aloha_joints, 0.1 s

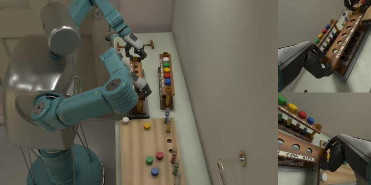R joints 134 16 -101 124 83 -98 129, 444 -61 111, 4 -2 -100, 91 -42 4, 12, tips 12 28 105, 18 66 107, 6 44 63. L joints 137 66 -108 138 78 -62 52, 451 192 112, 3 -2 -100, -91 42 -3, 12, tips 21 -27 106, 18 -65 106, 6 -44 63. Torso joints 190. Base. Camera 367 -965 1066, 6 70 -72, 100 -8 0
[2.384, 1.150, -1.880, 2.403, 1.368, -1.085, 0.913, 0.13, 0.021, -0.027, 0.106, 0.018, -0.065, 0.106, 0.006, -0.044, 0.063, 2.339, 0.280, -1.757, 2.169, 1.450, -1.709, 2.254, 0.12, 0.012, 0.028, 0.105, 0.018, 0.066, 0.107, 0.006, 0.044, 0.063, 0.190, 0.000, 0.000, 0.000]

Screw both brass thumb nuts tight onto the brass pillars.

[2.402, 1.066, -1.865, 2.440, 1.290, -1.241, 1.238, 0.14, 0.021, -0.026, 0.106, 0.018, -0.066, 0.106, 0.006, -0.044, 0.063, 2.331, 0.372, -1.737, 2.237, 1.362, -1.618, 2.052, 0.13, 0.011, 0.028, 0.105, 0.017, 0.067, 0.107, 0.007, 0.044, 0.063, 0.190, 0.000, 0.000, 0.000]
